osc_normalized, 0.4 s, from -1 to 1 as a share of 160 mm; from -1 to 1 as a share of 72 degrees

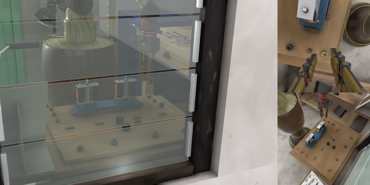R 437 163 111, 0 -1 -100, -98 -20 0, 34. Base. Camera 1772 -566 596, -84 43 -34, 45 89 2

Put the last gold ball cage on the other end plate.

[-0.024, 0.077, -0.227, 0.001, 0.001, 0.000, 0.49, 0.000, 0.000, 0.000]
